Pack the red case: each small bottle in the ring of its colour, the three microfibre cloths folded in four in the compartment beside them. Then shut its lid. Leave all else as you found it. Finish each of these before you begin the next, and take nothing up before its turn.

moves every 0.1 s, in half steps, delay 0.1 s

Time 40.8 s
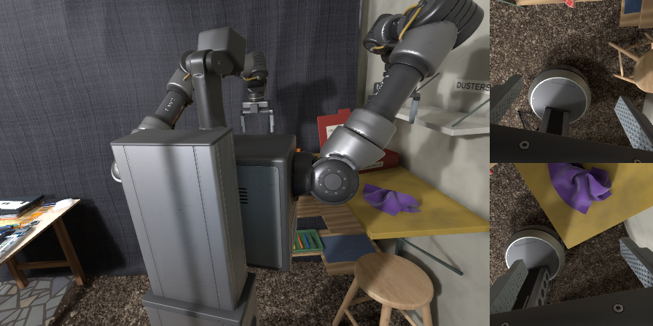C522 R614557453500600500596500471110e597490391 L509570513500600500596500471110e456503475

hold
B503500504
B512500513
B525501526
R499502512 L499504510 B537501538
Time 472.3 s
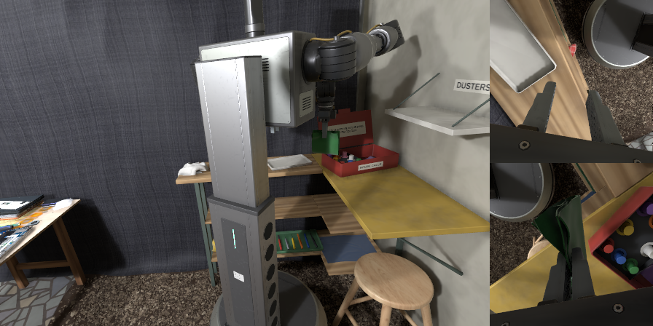C522 R585587532500600500541500591004e635489510 L531582555500600500441500419037e504487603

hold
hold
hold
hold
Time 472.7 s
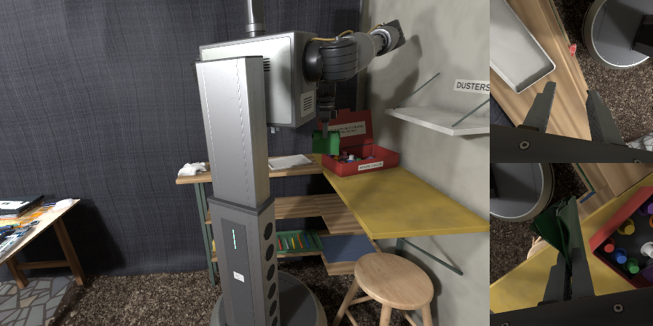C522 R586587532500600500541500591004e635489510 L532582555500600500441500419037e504487602

hold
hold
hold
hold
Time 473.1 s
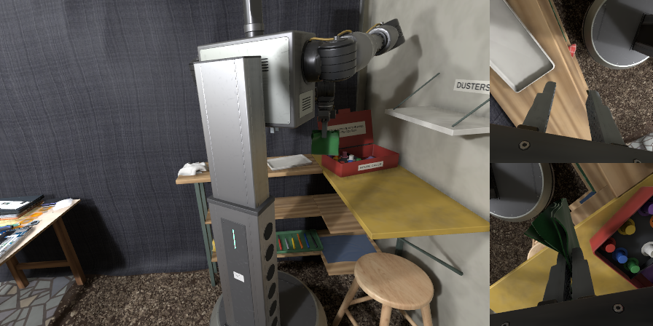C522 R585587531500600500541500591004e634489510 L531581555500600500441500419037e504487602

R500500502
hold
R498498498
hold
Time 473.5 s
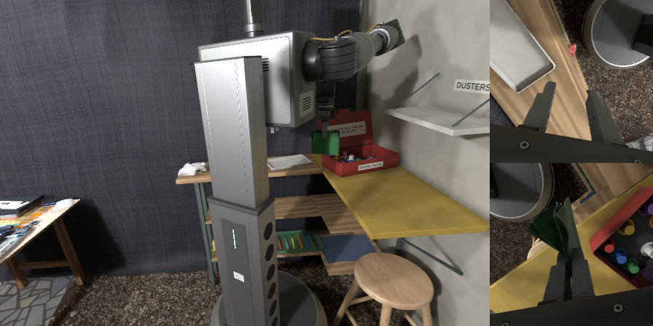C522 R585587532500600500541500591004e635489510 L532581555500600500441500419037e504487602

hold
hold
hold
hold
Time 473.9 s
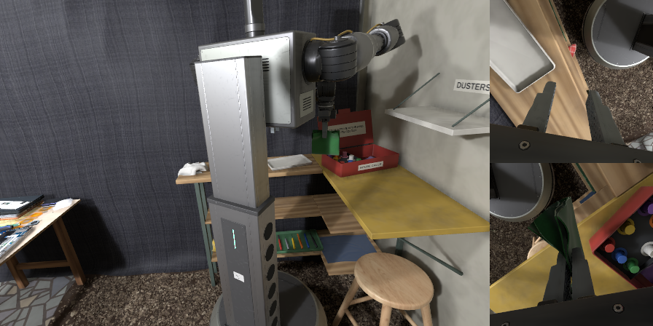C522 R586587532500600500541500591004e635489510 L532582555500600500441500419037e504487602

hold
hold
hold
R507500505500506500500
R517500512500514500500
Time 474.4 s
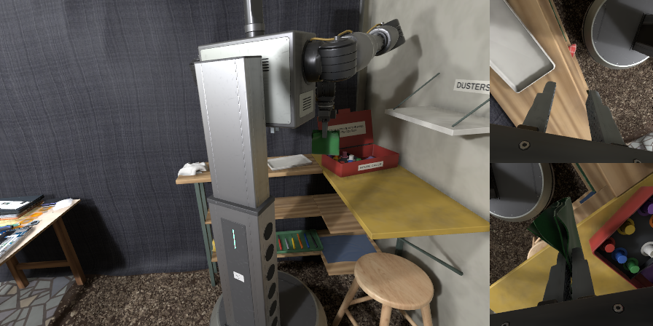C522 R586587532500600500541500591004e635489510 L532582555500600500441500419037e504487602

R530500520500526498500
R537500525502532498500
R541500529502536498500
R541500529502536498500
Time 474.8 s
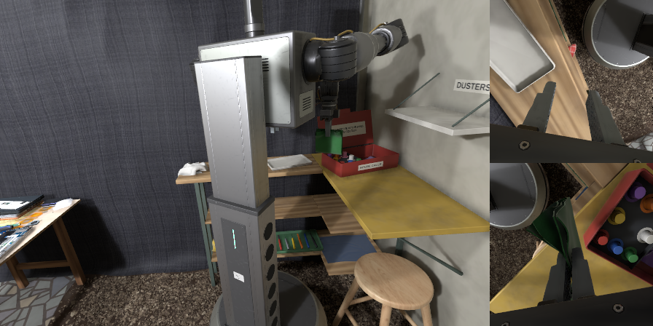C522 R592587536501600501557499582004e637489508 L532581555500600500441500419037e504487602

R541500529500536498500
R541500529500536498500
R539500529502534498500
R539500527502536498500
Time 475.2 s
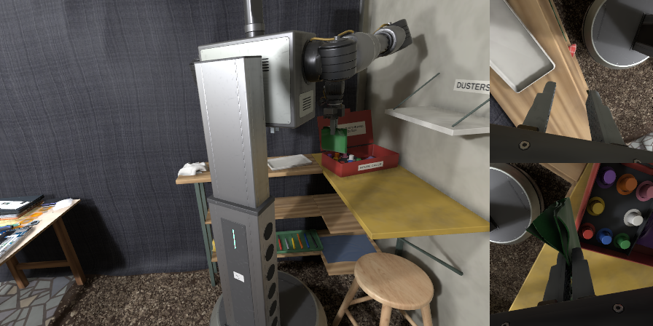C522 R600587542502600500576498565004e639490506 L532581555500600500441500419037e504487602

R541500527502536498500e502500496
R541500529502536498500e500496498
R541500529502536498500
R541502525500536498500
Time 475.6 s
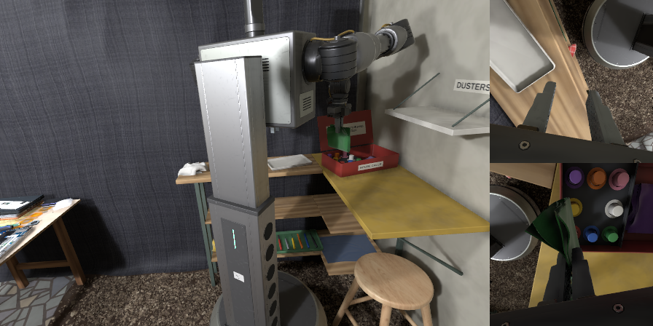C522 R608587548503600501590497543004e640490505 L532582555500600500441500419037e504487602

R544502523500536498500
R544502523500534498500
R545502524502530496500
R549504524502524496500
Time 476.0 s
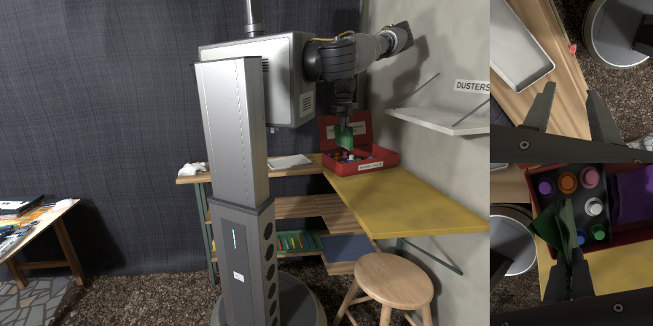C522 R617588553504600500598496520004e640492504 L532581555500600500441500419037e504487602

R557506525503512494500
R564508524501502494500
R568508522501496494500
R568510520501494494500
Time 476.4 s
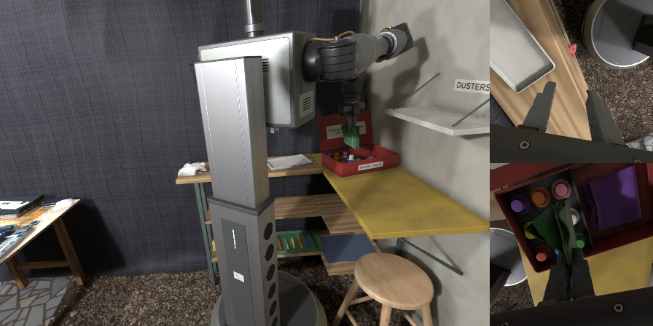C522 R629589558508600501599492513004e640494505 L532581555500600500441500419037e504487602

R570510519503494492500
R568510518503496492500e495504507
R570510519501496494500
R568510520501496494500
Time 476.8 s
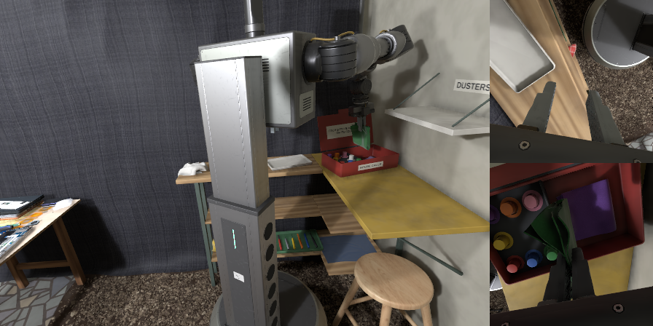C522 R644591562512599502598488517004e640495506 L532581555500600500441500419037e504487602

R570512519503494492500
R566510518503494492500
R557508515
R541506511500498496500
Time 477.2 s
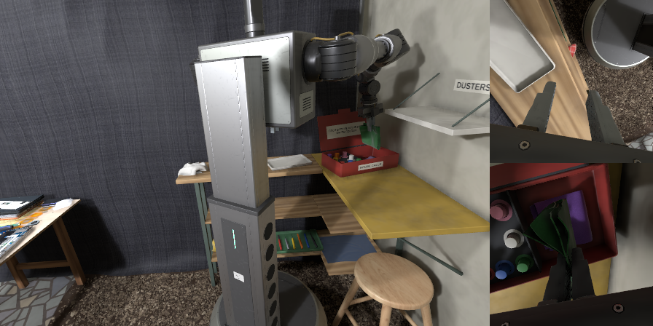C522 R657593566515599503597484521004e638498508 L532582555500600500441500419037e504487602

R521502507
hold
hold
R500500498
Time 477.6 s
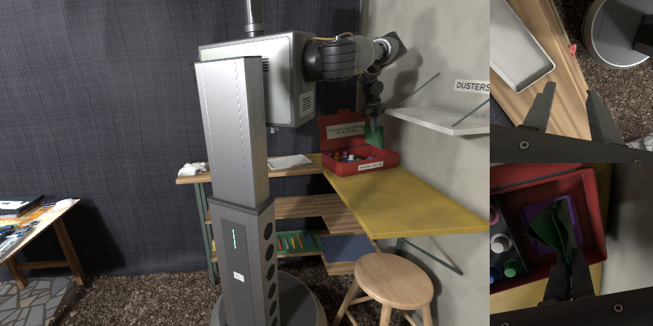C522 R661594567517599504596483521004e637500510 L532582555500600500441500419037e504487602

hold
hold
hold
R500500498
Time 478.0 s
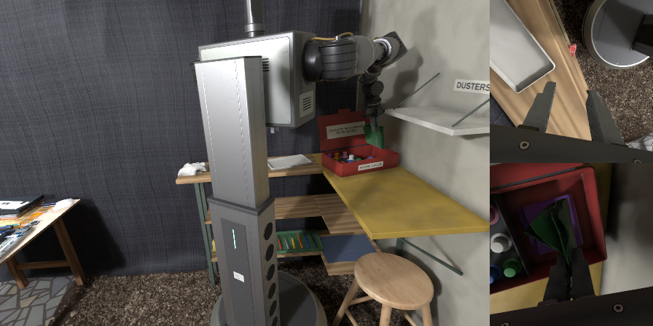C522 R662594567517599504596483521004e637500510 L532581555500600500441500419037e504487602

hold
hold
hold
hold
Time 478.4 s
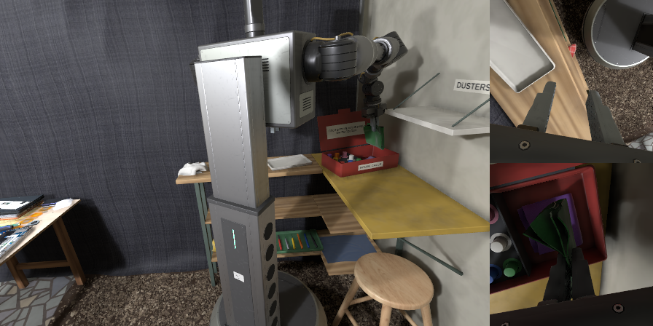C522 R662594566517599504596483521004e637500510 L532581555500600500441500419037e504487602

hold
hold
hold
hold
R504508500500500498500
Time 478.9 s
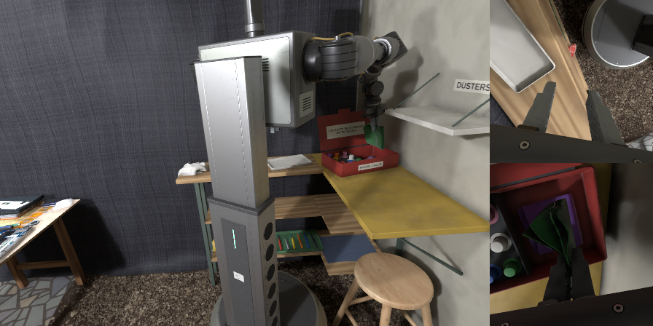C522 R662594566517599504596483521004e637500510 L532581555500600500441500419037e504487602

R510516501500500496500
R516526504501500492500
R522530505503500490500
R524536505503500490500
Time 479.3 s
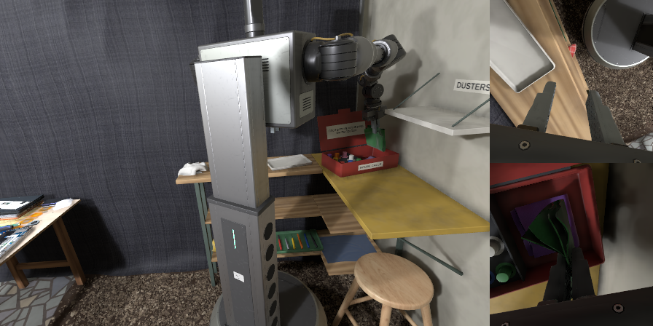C522 R664598567520598504596480521004e636502510 L532581555500600500441500419037e504487602

R524538505503500490500
R523536507503500488500
R522536505503500488500e496540502
R514532502501500490500
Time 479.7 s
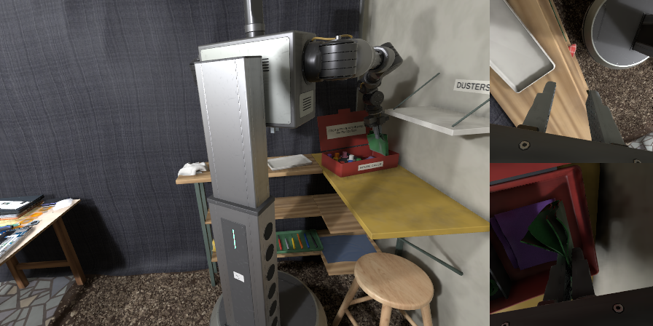C522 R669606568527596506594473521004e635509512 L532581555500600500441500419037e504487602

R506528499501502494500
R492520499502500496500
R482516496502500496500
R479514493
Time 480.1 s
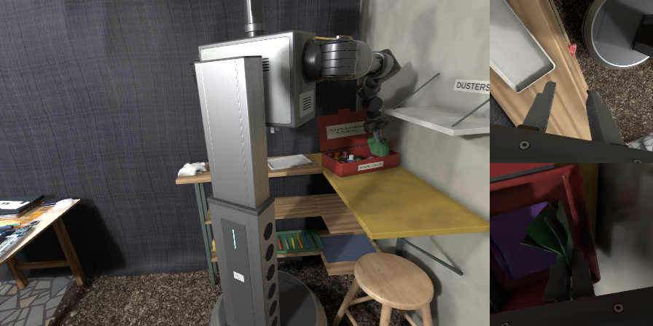C522 R669611568530595507593469520004e634514512 L532582555500600500441500419037e504487602

R476514495500500498500
R476516495e502512496
R476516495e505520495
R476518495500500498500
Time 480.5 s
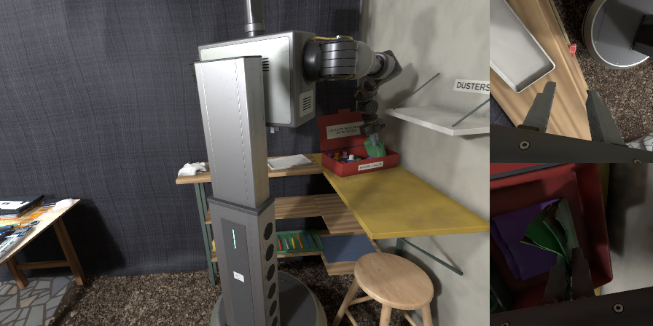C522 R665614567532595507592468520004e635516511 L532581555500600500441500419037e504487602

R478518495
R479518493
R478516495
R478518495500500498500
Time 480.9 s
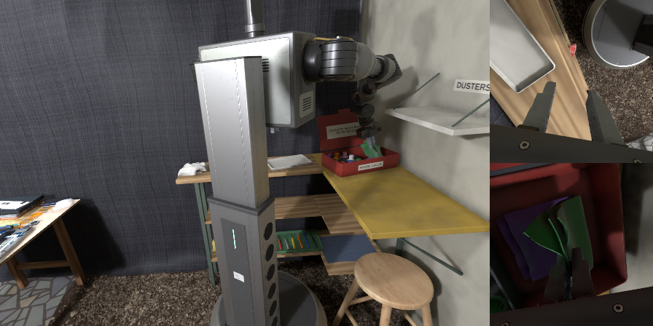C522 R660618566532594507592467520004e635519510 L532581555500600500441500419037e504487602

R478518495
R480520496
R480520496
R482522496
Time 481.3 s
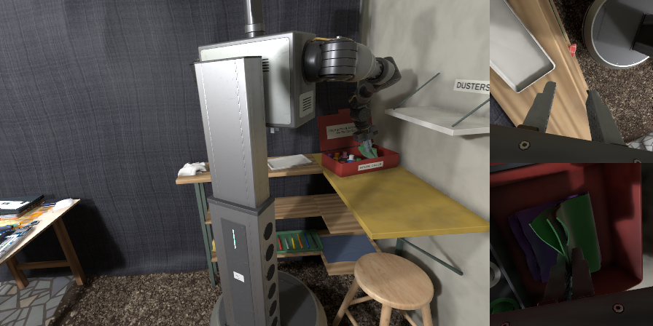C522 R656622565533594507592466520004e635521510 L532581555500600500441500419037e504487602

R482522496
R484524496
R484524498
R486522498500500502500
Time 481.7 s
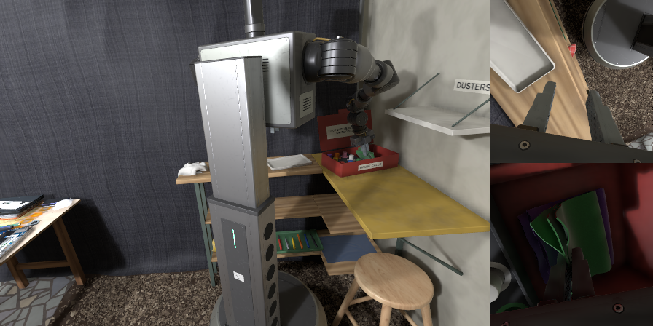C522 R652627564533594507592466520004e634524510 L532581555500600500441500419037e504487602

R486522498500500504500
R490518497500500504500
R494512497500500504500
R498506498
